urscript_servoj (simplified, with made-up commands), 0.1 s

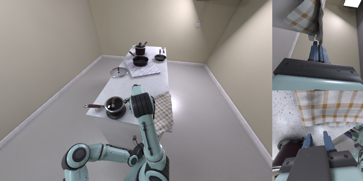R joints -22 25 -66 100 23 61 45, 335 -382 948, 2 21 -98, -99 11 0, 37. L joints -25 75 34 126 -38 -48 -132, 64 -342 925, -19 -98 -10, -2 -10 99, 5. Torso joints 332. Camera 10 -61 1623, 48 -54 -69, -75 -67 0
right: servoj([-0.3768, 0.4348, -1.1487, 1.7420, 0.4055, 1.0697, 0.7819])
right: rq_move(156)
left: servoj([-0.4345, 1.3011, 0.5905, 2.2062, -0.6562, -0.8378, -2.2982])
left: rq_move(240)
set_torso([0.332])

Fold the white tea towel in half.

right: servoj([-0.2953, 0.4655, -1.1238, 1.6258, 0.4222, 1.1553, 0.7630])
right: rq_move(134)
left: servoj([-0.4121, 1.2875, 0.5838, 2.2302, -0.6747, -0.8404, -2.2944])
left: rq_move(255)
